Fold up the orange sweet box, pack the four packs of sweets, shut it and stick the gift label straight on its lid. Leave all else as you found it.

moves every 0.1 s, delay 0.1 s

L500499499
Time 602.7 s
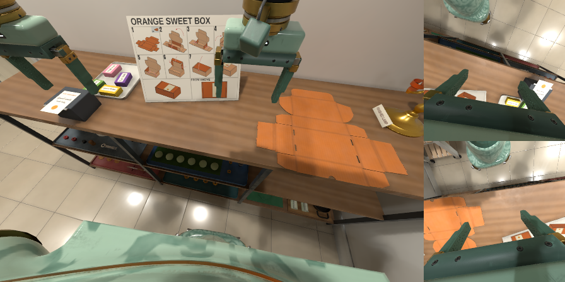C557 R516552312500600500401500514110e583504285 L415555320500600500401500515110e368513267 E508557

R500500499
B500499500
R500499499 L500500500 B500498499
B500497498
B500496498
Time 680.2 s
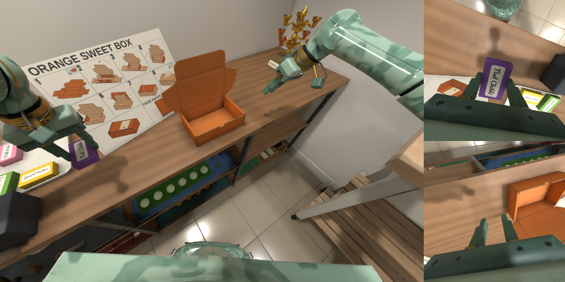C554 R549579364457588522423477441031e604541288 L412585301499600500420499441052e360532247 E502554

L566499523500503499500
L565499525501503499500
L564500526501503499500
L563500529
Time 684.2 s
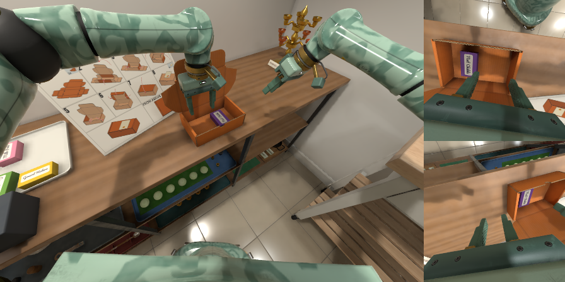C554 R549579364457588522423476441031e604541287 L485585341500600501409501459066e427521305 E502554

L444500459499509501500
L444500459498509501500
L443500460498510501503
L441500462498511501500
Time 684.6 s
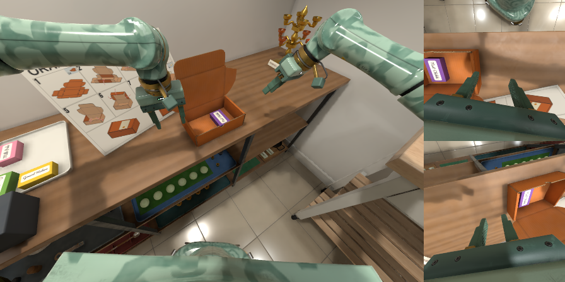C554 R549579364457588522423476441031e604541287 L462584324500600501404501472066e399520296 E502554

L439500465499513501500
L438500468499516501500
L437501471499518501500
L436500474499520501500
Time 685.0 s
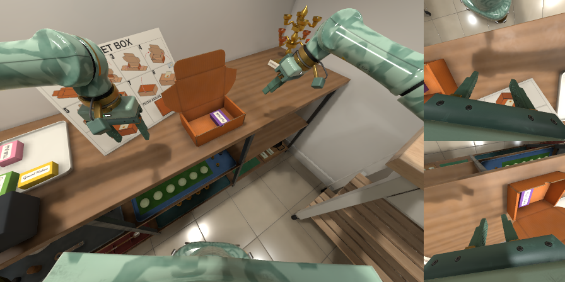C554 R549579364457588522423476441031e604541287 L436584310501600501400501493069e376524277 E502554

L435500474499520501500
L435500474499520501500
L435501474499521501500
L435501476499521501500
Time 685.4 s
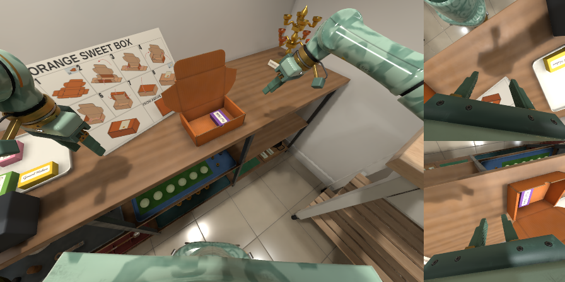C554 R549579364457588522423476441031e604541288 L409584299501600501402501522069e361533250 E502554

L434501477499522501500
L433503482499526501500
Re500500499 L433505488500530502500e502515467
L432508497500536502500e503515481
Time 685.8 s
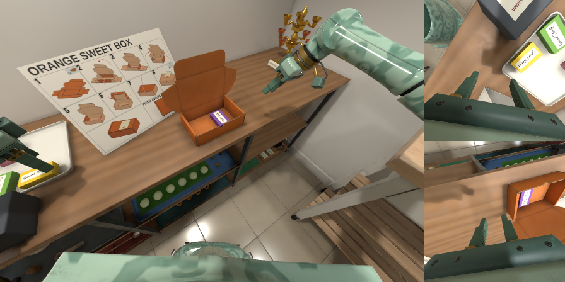C554 R549578364457588522423476441031e604541288 L382585291501600500416501555069e358540226 E502554

R500500500500499500500 L435510504500538501500e502512496
R500500500 L456508504500526501500e500504501
R500500500500500500500 L483503501500511501500e500500501
L497500499500502502500e500500500
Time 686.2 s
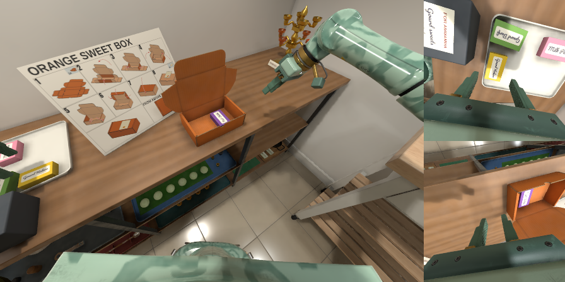C554 R549579364457588521423476440031e604541287 L360589292501600500447501585069e359544221 E502554

R501499499 Le500500500
hold
hold
L500513500
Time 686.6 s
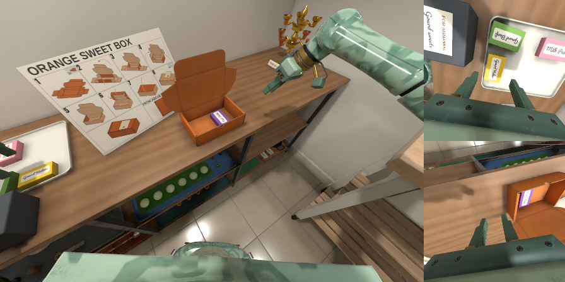C554 R549579364457588521423476441031e604541287 L360589292500600500447500585069e359544221 E502554

L501526500
L500530500e501506498
L500528499e501506498
L500524499e501504499
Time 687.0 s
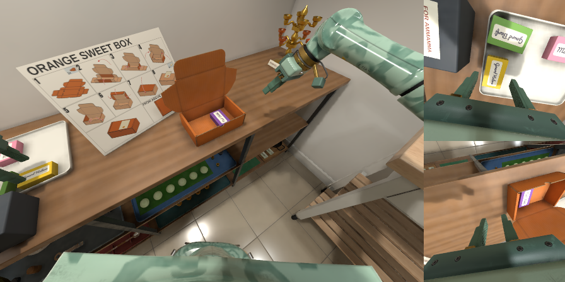C554 R549578364457588521423476441031e604541287 L360598292500600500447500585069e359545221 E502554

L500520499e501504499
L500516499
L500512500
L500506500
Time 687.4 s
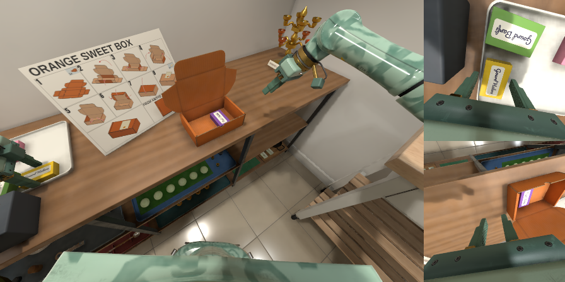C554 R549579364457588521423477441031e603541288 L360608293500600500447500585069e359548221 E502554

L500501499500500500478
hold
hold
hold
L500497500
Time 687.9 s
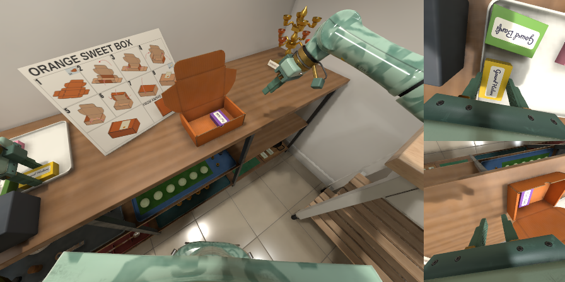C554 R549579364457588521423476441031e603541288 L360608293500600500447500585052e359548221 E502554

L500478500
L502457499500499500500
L509447498500495500500
L519449497500488500500e498491504
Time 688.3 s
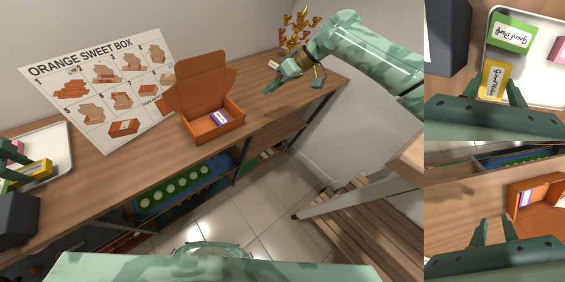C554 R549579364457588521423476441031e604541288 L360600292500600500447500585052e359546220 E502554

L537466496499477500500e499494506
L554484496499468499500
L563494501500467499500
L566499508500470499500
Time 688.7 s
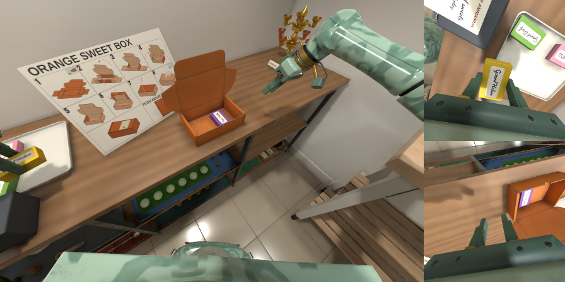C554 R549579364457588521423476441031e604541288 L375585291499600500423499564052e359543222 E502554

L565500516499474499500
L563500521499478499500
L563499522500480499500
L563499523501481499500
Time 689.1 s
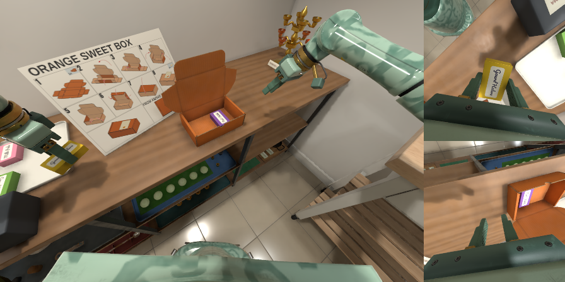C554 R549579364457588521423476441031e603541288 L401585297499600499405499530052e359536240 E502554

L563499523501481499500e523479563
L563499524501480499500e531478563
L562498524501481499500
L562499525501482499500
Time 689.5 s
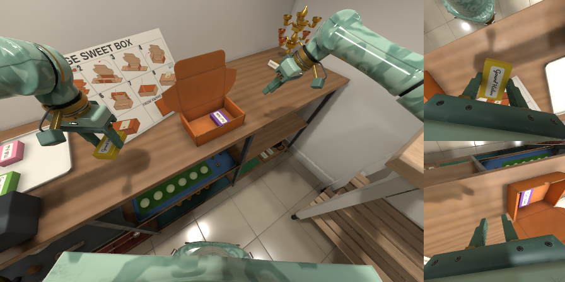C554 R549579364457588521423477441031e603541288 L427585307499600500400499502052e368528267 E502554

L561500528501483499500
L559500531501484499500
L556501534501485499500
L554502537501486499500
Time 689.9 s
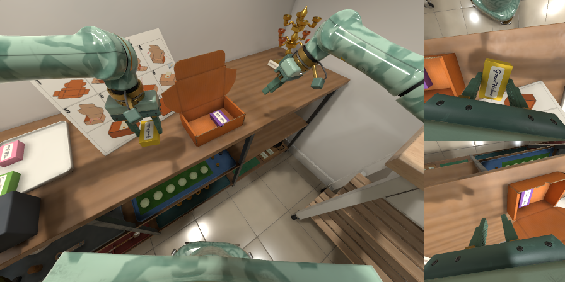C554 R549579364457588521423477441031e603541288 L452586319499600500403499477052e388522289 E502554

L553502539501487499500
L553502540501488499500
L553502539501489499500
L549502537501489499500
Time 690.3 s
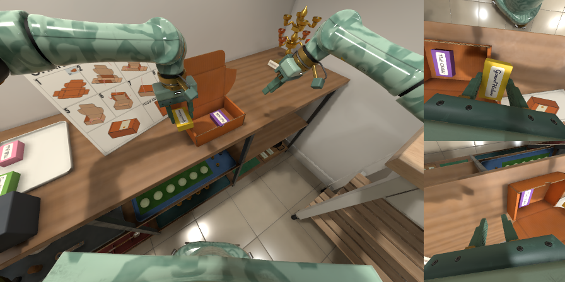C554 R549579364457588521423477441031e603541288 L474587336499600499409499458052e413521302 E502554

L531501523
L512500508502497499500
hold
hold
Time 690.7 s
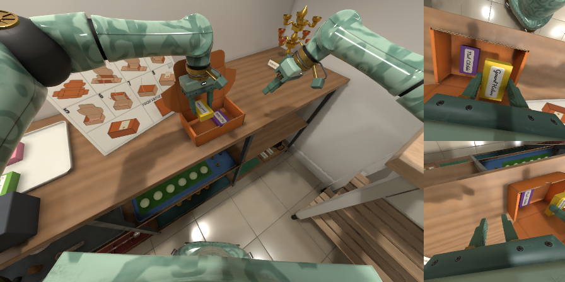C554 R549579364457588521423476441031e603541287 L488588346500600500414499449052e429524306 E502554

hold
hold
L500517499
L500536499
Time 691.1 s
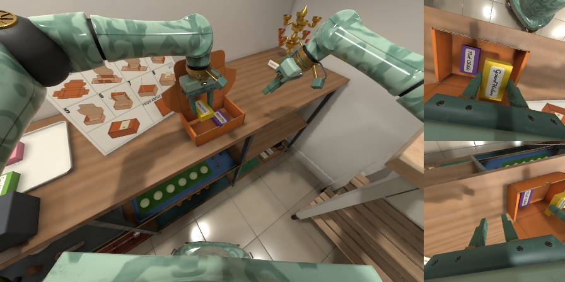C554 R549579364457588521423476441031e603541288 L488588346500600500414500449052e429524306 E502554

L500546500
L500543500
L500529499
L500515499
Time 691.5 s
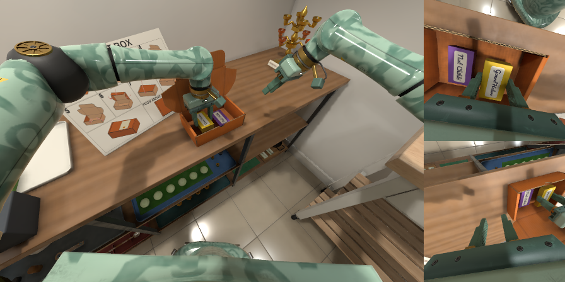C554 R549579364457588521423476441031e603541287 L488605346500600500414500449052e430534307 E502554

L500505499
L500501499500500500514
hold
hold
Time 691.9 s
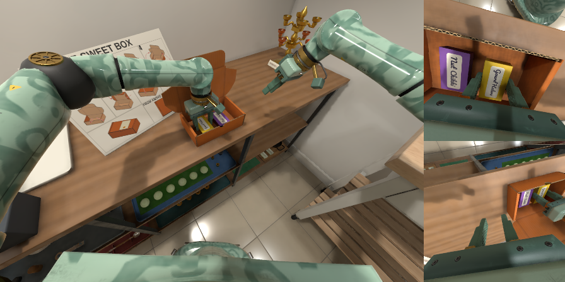C554 R549579364457588521423476441031e603541288 L488609346500600500414500449059e430536307 E502554

hold
L500495500
L500476500
L499455499
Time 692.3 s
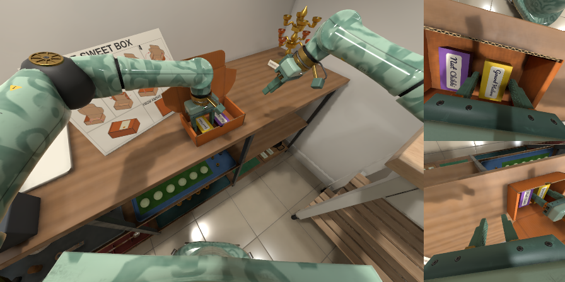C554 R549579364457588521423476441031e603541288 L488609346500600500414500449066e430536307 E502554

L494445494
L486449487
L470466476
L455486464
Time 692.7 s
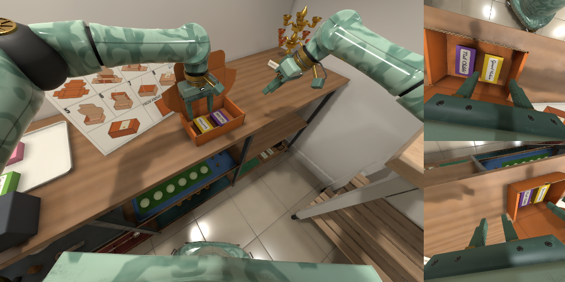C554 R549579364457588521423476441031e603541288 L485589344500600501414500449066e425524306 E502554

L446497458499501501500
L444499457499501501500
L444500458
L442500460499500501503
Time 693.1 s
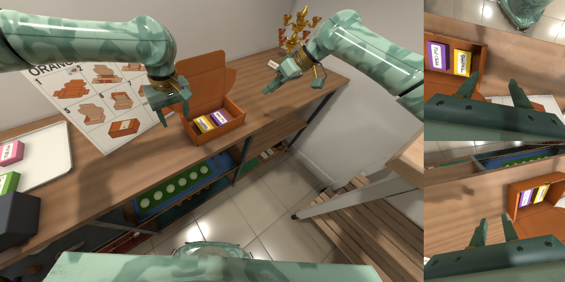C554 R549579364457588521423476441031e603541288 L465585328500600501414501450066e401519297 E502554

L440500463499501501500
L438500466
L437501469
L435500472498501501500
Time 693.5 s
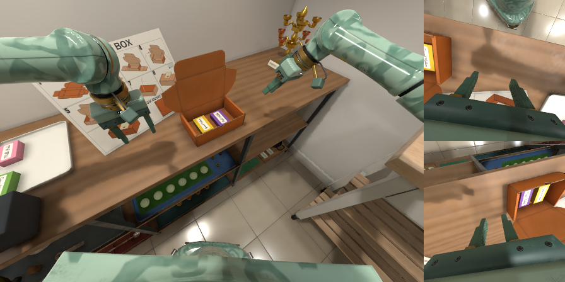C554 R549579364457588521423476441031e603541288 L440585312500600501413501451069e377522278 E502554

L435500474
L435500473499501501500
L434500473
L435500474499501501500
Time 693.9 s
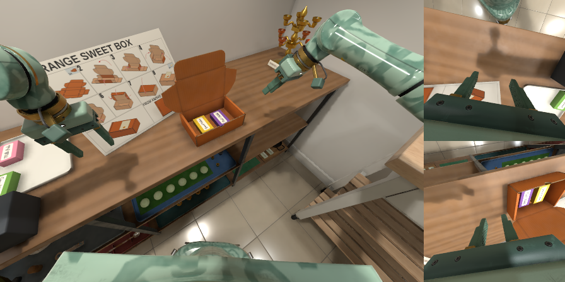C554 R549579364457588521423476441031e603541288 L413585301501600501413501452069e361531250 E502554

L434501475
L434502477e501526451
L433503480499501501500e504525461
L432504483
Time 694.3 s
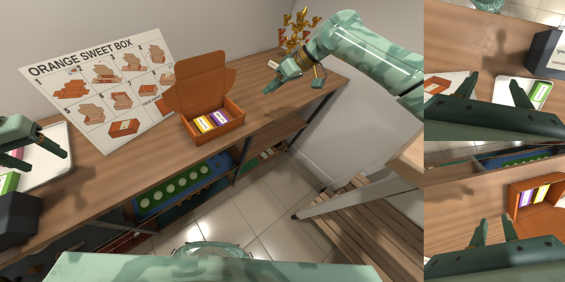C554 R549579364457588521423476441031e603541288 L385585291501600501412501452069e358543226 E502554

L432505485
L431506487500501501500e504512486
L431506488e503513495
L436506489e501507501
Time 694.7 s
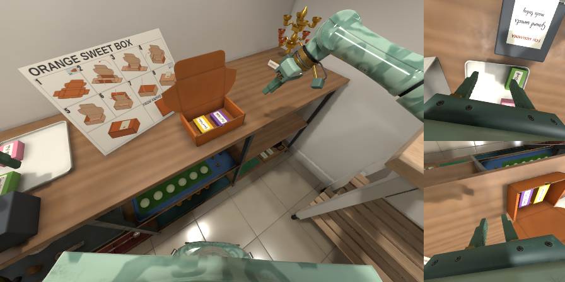C554 R549579364457588521423476441031e603541288 L357587286501600500411501454069e360549216 E502554

L459504492e500503503
hold
L498500498
hold
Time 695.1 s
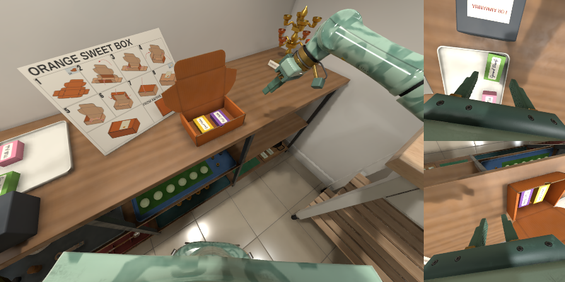C554 R549579364457588521423476441031e604541288 L340589283501600500411501454069e361551217 E502554

L499502499
L499513500
L500525500
L500529500e503512498
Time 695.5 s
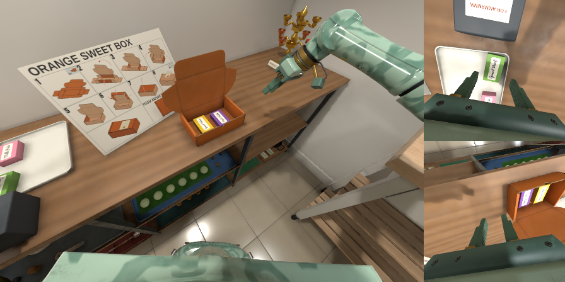C554 R549579364457588521423476441031e603541288 L339591283500600500411500454069e361552216 E502554

L500527499500499501500e504514497
L500524499e503511498
L500521499e503509498
L500517499
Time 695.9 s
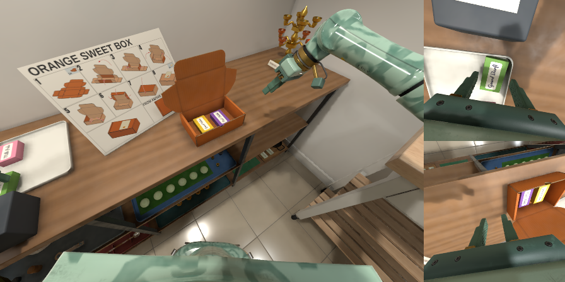C554 R549579364457588521423476441031e604541288 L339603283500600500412500453069e362557215 E502554

L500511500
L500505500
L500501500500500500478
hold
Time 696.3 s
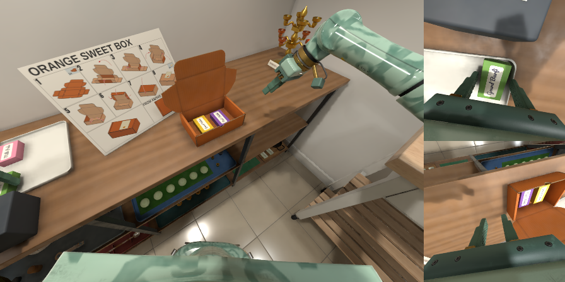C554 R549579364457588521423476441031e604541288 L339608283500600500412499453069e363559215 E502554

hold
hold
L500496499
L500476499
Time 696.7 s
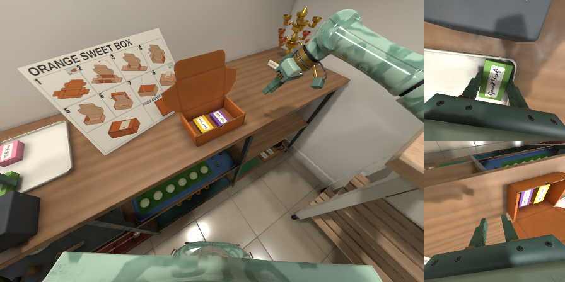C554 R549579364457588521423476441031e604541288 L340608283500600500412500453052e363559215 E502554

L503454500e495484503
L514445502e495482503
L527450504
L545467507
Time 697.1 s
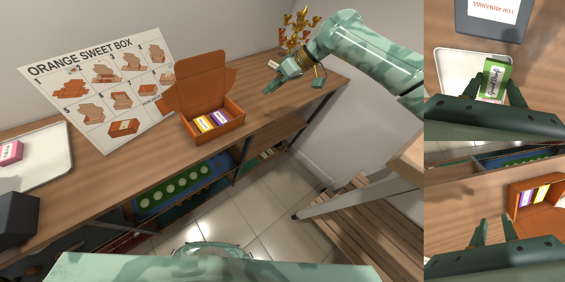C554 R549579364457588521423476441031e604541288 L343590283499600501412499453052e361553215 E502554

L560485510e497487504
L568496511500499499500e497490508
L569499512e497490517
L569501514e496487527
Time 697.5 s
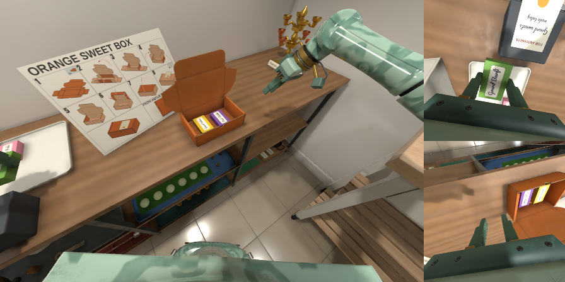C554 R549579364457588521423476441031e604541288 L368584287499600500412499452052e360547217 E502554

L569500517e496481537
L568501520500499499500e498477546
L567500523
L567499524
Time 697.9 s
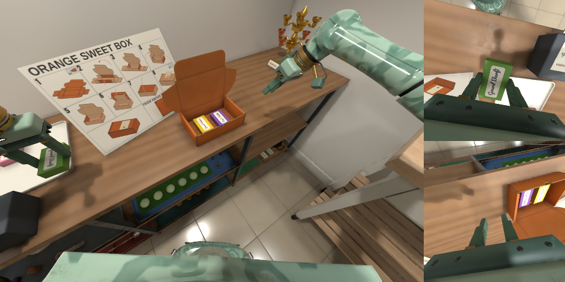C554 R549579364457588521423476441031e603541288 L396585295499600500413499451052e358540232 E502554

L567499525
L567499525500499499500
L567499525e531475565
L567499526e540476563
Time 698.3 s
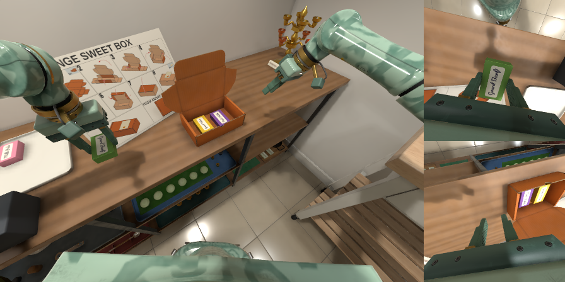C554 R549579364457588521423477441031e603541288 L424585306499600499413498451052e365528260 E502554

L566500527
L565500530501499499500
L563500533
L561501536
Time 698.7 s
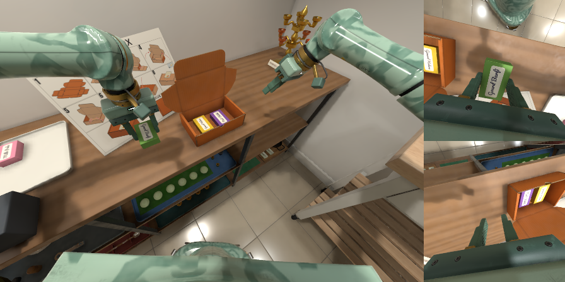C554 R549579364457588521423476441031e604541287 L451585318499600499414498450052e385519285 E502554

L559501538
L558501540
L558502540
L558502540
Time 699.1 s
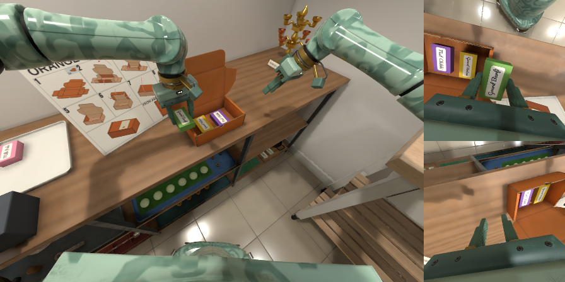C554 R549579364457588521423477441031e604541288 L475586335499600499414498450052e410519301 E502554

L557501540502499498500
L551501536
L545501533
L536501526
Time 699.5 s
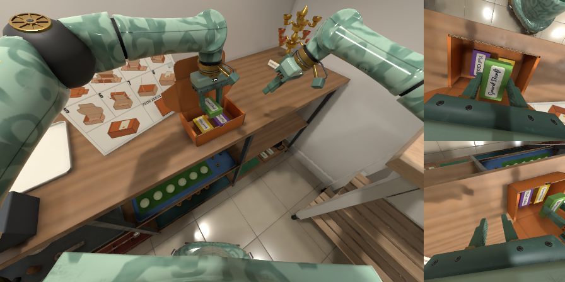C554 R549579364457588521423476441031e603541287 L498587351500600499414499449052e439524306 E502554

L520500513
hold
hold
hold
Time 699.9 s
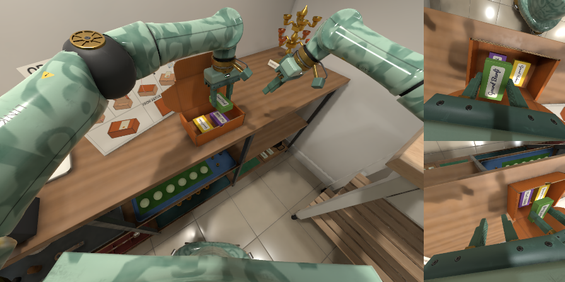C554 R549579364457588521423476441031e604541288 L505587356500600500414500449052e454529305 E502554

hold
hold
hold
L500498498
hold
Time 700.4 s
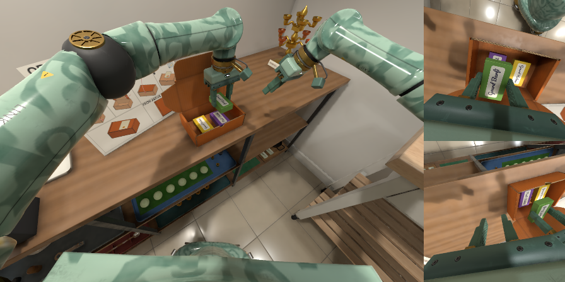C554 R549579364457588521423476441031e603541288 L505587356500600500414500449052e454529305 E502554

hold
hold
L500512499
L500525499
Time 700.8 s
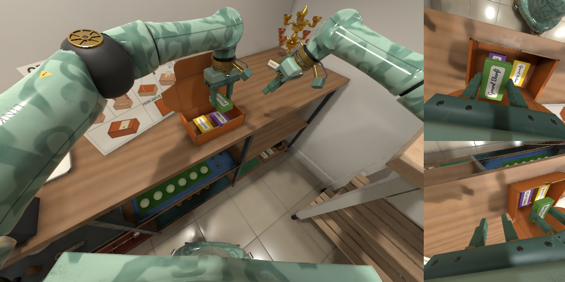C554 R549579364457588521423476441031e603541288 L505587356500600500414500449052e454528305 E502554

L500532500
L500529500
L500521499500500500500
L500512499
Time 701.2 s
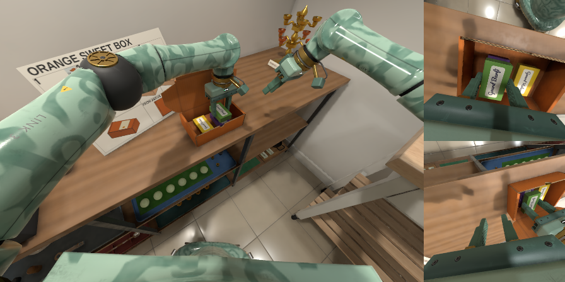C554 R549579364457588521423476441031e603541287 L505600356500600500414500449052e454535305 E502554

L499505500
L499501500500500500514
hold
hold
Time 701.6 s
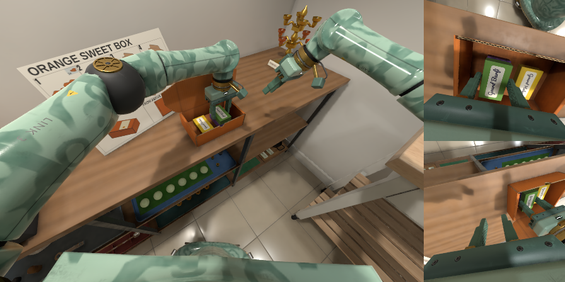C554 R549579364457588521423476441031e603541288 L505603356500600500414500449066e455537305 E502554

L500499499
L500495499
L500475499
L497455497
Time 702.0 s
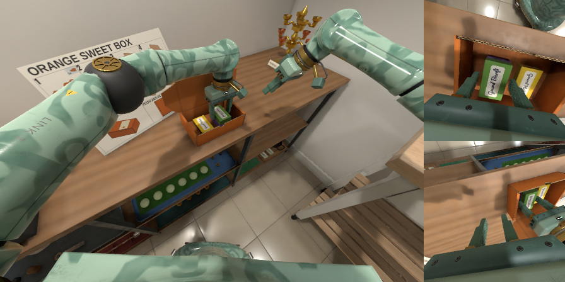C554 R549579364457588521423476441031e603541287 L505601356500600500414500449066e455537305 E502554

L482455486
L465468474e443467503
L451483465
L445494460
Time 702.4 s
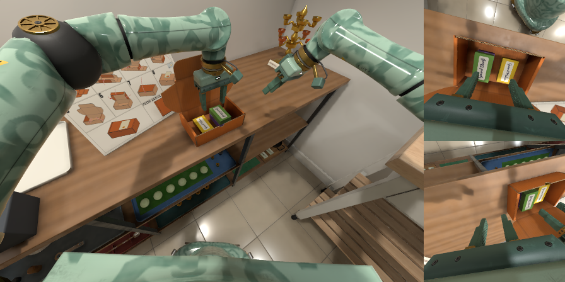C554 R549579364457588521423476441031e603541287 L495585349500600501414501449066e441525306 E502554

L443499458499499501500
L442500458499499501503
L442500457
L441500457
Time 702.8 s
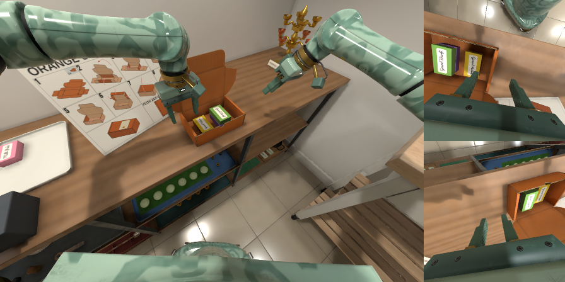C554 R549579364457588521423476441031e603541287 L471584331500600501414501448069e411519301 E502554

L441500460
L439501462
L438500465498499501500
L435500468
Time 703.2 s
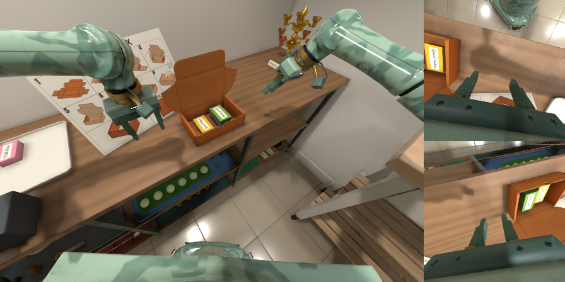C554 R549579364457588521423476441031e603541287 L446584315501600501414501448069e385519286 E502554

L434500471499499501500
L434501472499499501500
L433501473499499501500
L433500473499499501500
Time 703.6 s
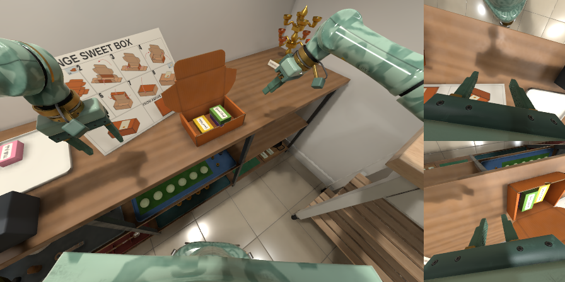C554 R549579364457588521423476441031e604541288 L419584303501600501415501447069e365527260 E502554

L433500474499499501500
L433500476
L432501483499499501500
L430502492
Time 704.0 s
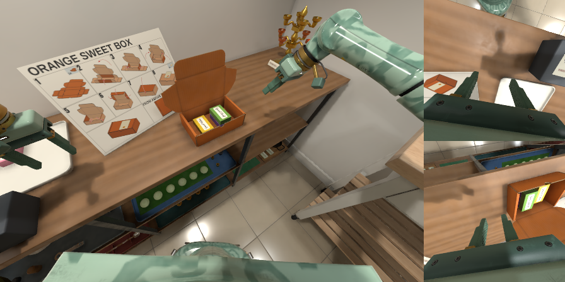C554 R549579364457588521423476441031e604541288 L391584294501600501416501446069e358539233 E502554

L431503504499499501500e502510487
L431504515e500503503
L433504521e499494516
L434504523500499501500e499488523
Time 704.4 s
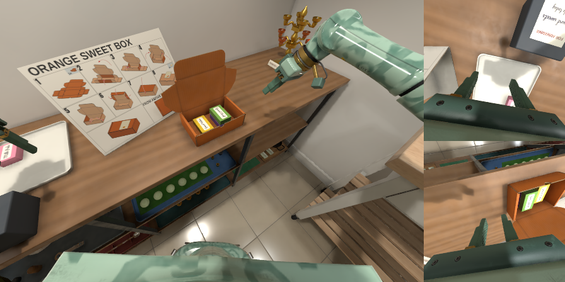C554 R549579364457588521423476441031e604541288 L362586297501600500417501445069e359544226 E502554

L434503524e500485529
L434503524501499502500e502481535
L441503522e505481539
L447503520e507481544
